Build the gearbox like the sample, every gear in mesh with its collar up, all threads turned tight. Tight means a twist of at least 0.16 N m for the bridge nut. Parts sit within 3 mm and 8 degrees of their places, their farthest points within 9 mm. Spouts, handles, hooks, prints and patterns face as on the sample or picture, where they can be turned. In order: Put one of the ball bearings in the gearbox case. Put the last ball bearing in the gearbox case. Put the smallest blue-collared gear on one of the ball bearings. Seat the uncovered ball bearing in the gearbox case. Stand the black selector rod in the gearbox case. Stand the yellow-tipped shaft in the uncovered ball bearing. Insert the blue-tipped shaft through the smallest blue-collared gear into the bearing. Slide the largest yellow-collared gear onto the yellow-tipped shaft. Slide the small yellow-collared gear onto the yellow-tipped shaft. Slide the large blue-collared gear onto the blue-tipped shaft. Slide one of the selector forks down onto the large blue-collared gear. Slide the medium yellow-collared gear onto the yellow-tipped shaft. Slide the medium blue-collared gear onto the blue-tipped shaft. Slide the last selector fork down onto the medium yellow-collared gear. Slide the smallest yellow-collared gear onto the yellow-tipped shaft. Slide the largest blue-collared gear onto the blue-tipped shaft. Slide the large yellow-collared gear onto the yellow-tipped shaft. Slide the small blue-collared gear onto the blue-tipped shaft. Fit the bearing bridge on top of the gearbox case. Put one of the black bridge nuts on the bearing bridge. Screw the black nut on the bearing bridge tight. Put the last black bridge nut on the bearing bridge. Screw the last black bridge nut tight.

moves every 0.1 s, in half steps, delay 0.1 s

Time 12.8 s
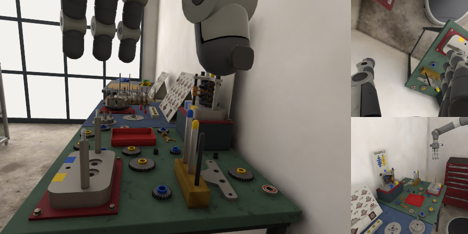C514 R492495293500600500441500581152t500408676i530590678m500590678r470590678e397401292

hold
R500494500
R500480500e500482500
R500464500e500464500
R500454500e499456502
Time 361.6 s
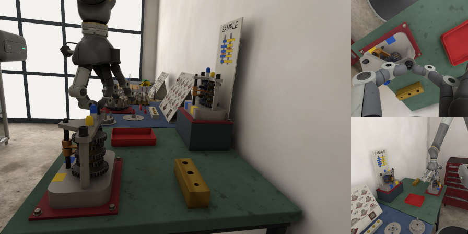C514 R452532384501600501539498592008t500483658i530623659m500514661r470624658e408374381

R500500500500608500500i500492506m500471479r500491507
R500500500500610500500t500519487i500492506m500470479r500492506
R500500500502610500500i500492506r500492506
R500500498502602500500i500492505r500492505
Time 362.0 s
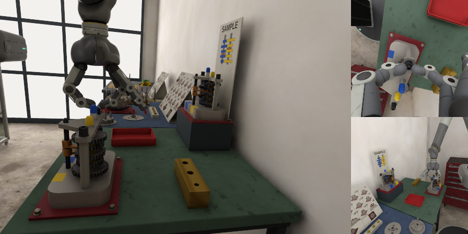C514 R452532384502600500594498534007t500483659i530614666m500513661r470614666e408374387

R498500498500562500500i500492505r500492505
Ri500492505
Ri500492505r500494504
Ri500492504r500494503
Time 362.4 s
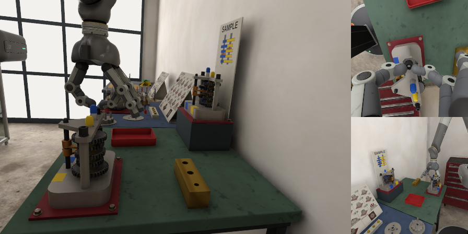C514 R452532383502600500600498497008t500483659i530605672m500514661r470606671e408374391

R500500500500502500500t500515490i500496502m500477485r500496502
Rt500505497i500502499m500491496r500501499
Rt500499500i500506497m500501500r500505497
Rt500498500m500502500
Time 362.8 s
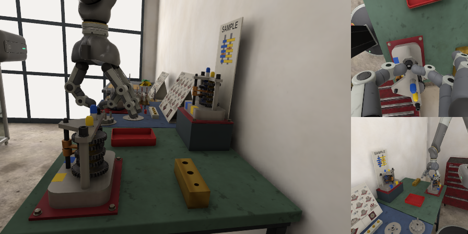C514 R452532383502600500600498497008t500482659i530601674m500514661r470602673e408374391

Rt500496500m500504500
Rt500495500i500502499m500505500r500503499
R500498500t500497499i500511493m500504499r500511493
Rt500499499i500515490m500502499r500514490
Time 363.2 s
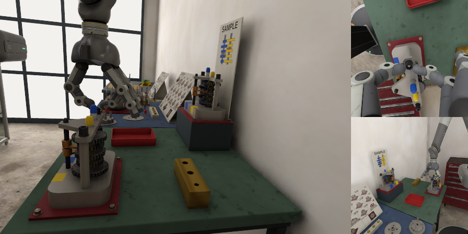C514 R452532383502600500600498496015t500479659i530605672m500518661r470607671e408374391

Rt500498499i500514490m500503499r500513490
Rt500490500i500510492m500510500r500510492
R500498500t500484501i500506495m500516501r500506495
Ri500505496r500504497
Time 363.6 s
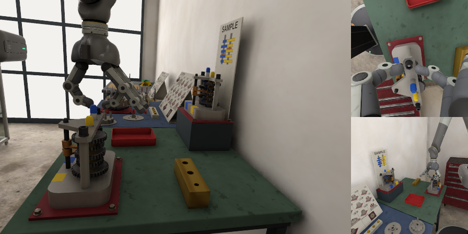C514 R452531383502600500600498496026t500474658i530620662m500524660r470622660e408374391

R500498500i500505496m500509501r500502498
R500498500
R500496500t500496504m500506507r500501499
R500488500t500494508m500506508r500503497
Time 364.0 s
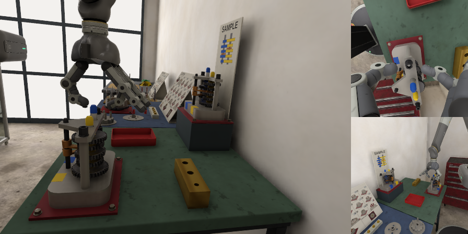C514 R452531383502600500600498496049t500463659i530624658m500535662r470622659e407373391

R500476502i500502498
R503456506m500501502
R508436513
R522424533
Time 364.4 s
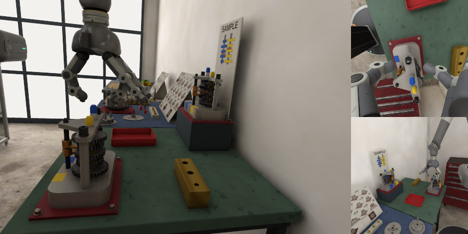C514 R453523384502600500600498496060t500457667i530623659m500541669r470622659e401371391

R534420549
R536428551
R530438546
R522456533
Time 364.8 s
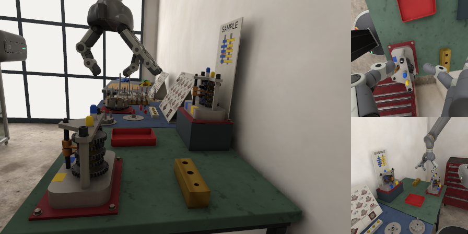C514 R459507394502600500600498496060t500457667i530623659m500541669r470622659e389367392

R514474520
R507490509
hold
R500500500
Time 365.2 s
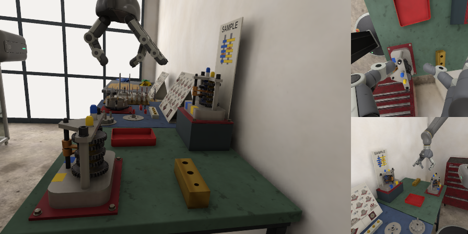C514 R462502398502600500600498496060t500458667i530623659m500541669r470622659e387367392

hold
hold
hold
hold
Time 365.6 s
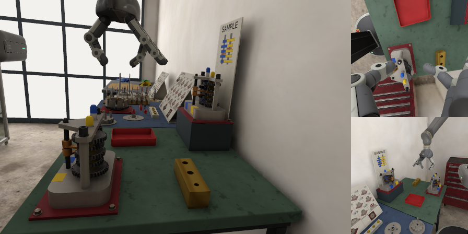C514 R462502398502600500600498496060t500458667i530623659m500541669r470622659e387367392

hold
hold
hold
hold
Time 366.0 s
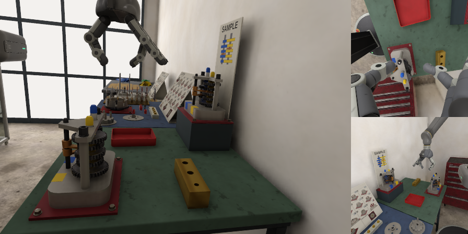C514 R462502398502600500600498496060t500458667i530623659m500541669r470622659e387367392

done
